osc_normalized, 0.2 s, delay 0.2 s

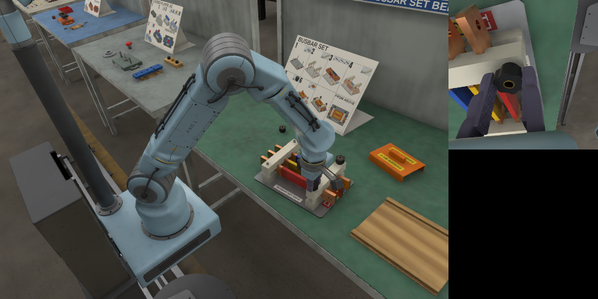R 428 -253 105, 0 0 -100, -100 -10 0, 29. Camera -119 -666 824, 42 65 -63, 78 -62 -12

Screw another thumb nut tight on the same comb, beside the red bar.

[0.025, 0.028, 0.003, -0.006, 0.002, -0.697, 1.00]
